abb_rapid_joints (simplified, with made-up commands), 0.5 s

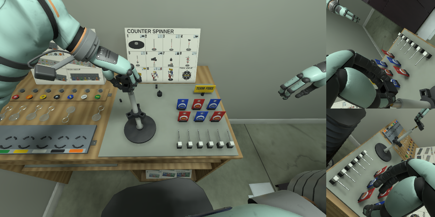R joints 99 122 -97 103 -69 101 65, 306 -460 272, 0 0 -100, 16 99 0, 30, tips 13 18 104, 20 61 105, 5 61 105. L joints 73 43 -32 116 128 -103 14, 386 34 309, 18 -4 -98, 15 99 -1, 15, tips 12 -24 104, 20 -51 106, 6 -52 105. Torso joints 291. Base. Head -10 48. Camera 110 -16 552, 60 -12 -79, -18 -98 1
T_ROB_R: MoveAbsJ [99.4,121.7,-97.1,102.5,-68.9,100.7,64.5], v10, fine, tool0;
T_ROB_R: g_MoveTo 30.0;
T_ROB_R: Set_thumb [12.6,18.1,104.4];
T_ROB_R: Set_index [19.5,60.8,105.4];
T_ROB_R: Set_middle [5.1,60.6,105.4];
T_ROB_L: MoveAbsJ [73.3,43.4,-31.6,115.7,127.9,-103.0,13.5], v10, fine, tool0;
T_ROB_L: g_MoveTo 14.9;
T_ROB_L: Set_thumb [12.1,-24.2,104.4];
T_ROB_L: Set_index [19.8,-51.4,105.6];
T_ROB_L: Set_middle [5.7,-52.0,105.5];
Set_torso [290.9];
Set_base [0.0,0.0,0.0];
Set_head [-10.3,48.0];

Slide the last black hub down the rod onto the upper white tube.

T_ROB_R: g_MoveTo 29.9;
T_ROB_R: Set_thumb [12.8,17.5,104.5];
T_ROB_R: Set_middle [5.0,60.6,105.4];
T_ROB_L: MoveAbsJ [70.7,43.3,-31.5,118.5,123.8,-101.6,13.2], v30, fine, tool0;
T_ROB_L: g_MoveTo 0.3;
T_ROB_L: Set_thumb [14.2,-39.4,99.9];
T_ROB_L: Set_index [18.4,-42.6,102.7];
T_ROB_L: Set_middle [5.1,-44.4,102.4];
